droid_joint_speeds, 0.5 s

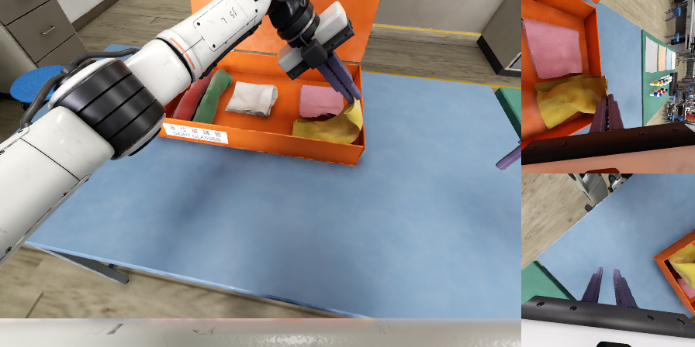R joints 143 77 -122 121 -70 102 -80, 335 -356 197, 0 0 -100, 84 55 0, 26. L joints 80 -12 -57 31 -87 75 30, 573 -194 138, -7 -70 -71, -7 -71 70, 3. Torso joints 303. Base. Head 0 55. Camera 142 0 461, 57 0 -82, 0 -100 0

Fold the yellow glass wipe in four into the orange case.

[0.00, 0.00, 0.00, 0.00, 0.00, 0.00, 0.00, 0.80, -0.18, 0.09, 0.01, 0.13, 0.02, -0.11, -0.09, 0.97, 0.000, 0.000, 0.000, 0.000, 0.00, 0.00]
